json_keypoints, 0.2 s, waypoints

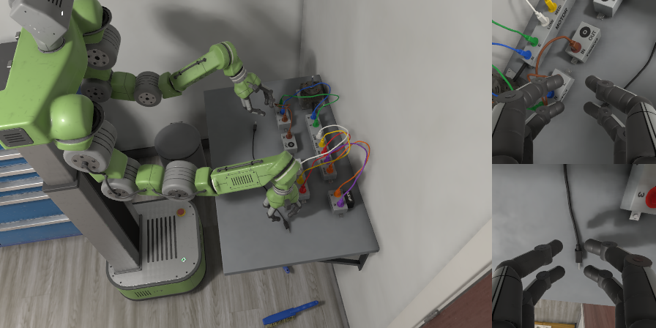R 574 -294 65, 0 0 -100, 99 16 0, 24, tips 18 -20 147, 18 20 146, -18 20 147, -18 -20 147. L 582 96 134, 48 -23 -84, -81 -49 -33, 25, tips 19 20 147, 18 -20 147, -18 -20 147, -18 21 147. Base. Camera 440 -899 1246, 3 56 -82, 99 -14 -6
{"right": {"points": [574.0, -293.6, 184.7, 552.1, -297.6, 64.7, 595.8, -290.4, 64.7], "thumb": [18.2, -20.2, 146.8], "index": [18.4, 20.1, 146.4], "middle": [-18.4, 19.9, 146.6], "ring": [-18.4, -19.9, 146.5]}, "left": {"points": [524.3, 123.4, 235.0, 564.4, 84.8, 126.4, 600.4, 106.5, 141.1], "thumb": [18.6, 20.3, 146.8], "index": [18.4, -20.2, 146.6], "middle": [-18.4, -19.7, 146.8], "ring": [-18.4, 20.6, 147.0]}, "base": [0.0, 0.0, 0.000]}

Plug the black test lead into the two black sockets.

{"right": {"points": [573.9, -293.4, 184.6, 552.3, -297.5, 64.6, 596.0, -290.4, 64.7], "index": [18.4, 20.2, 146.3], "middle": [-18.4, 20.0, 146.5], "ring": [-18.4, -20.0, 146.5]}, "left": {"points": [529.5, 121.1, 233.3, 555.3, 87.1, 119.0, 594.7, 103.2, 131.8], "thumb": [18.6, 20.4, 146.8], "index": [18.4, -20.6, 146.6], "middle": [-18.4, -20.0, 146.8], "ring": [-18.4, 20.7, 147.0]}, "base": [0.0, 0.1, 0.000]}
